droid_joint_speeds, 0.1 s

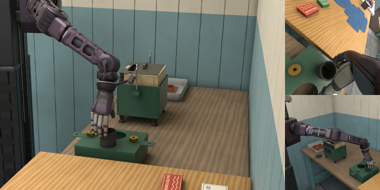R joints 72 72 -103 52 85 -62 90, 391 -608 146, 7 31 -95, -23 -92 -32, 81, tips 12 -10 103, 18 89 104, 3 90 105, -11 90 102, -23 86 87. Torso joints 710. Base. Camera 513 -1968 683, -1 95 -30, 100 2 3

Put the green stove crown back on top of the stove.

[-0.25, -0.18, 0.03, -0.29, 0.15, 0.18, -0.10, 0.00, 0.000, 0.000, 0.000, 0.000, 0.000, 0.000, 0.000, 0.000, 0.000, 0.000, 0.000, 0.000, 0.000, 0.000, 0.000, 0.000, 0.000, 0.000, 0.00]
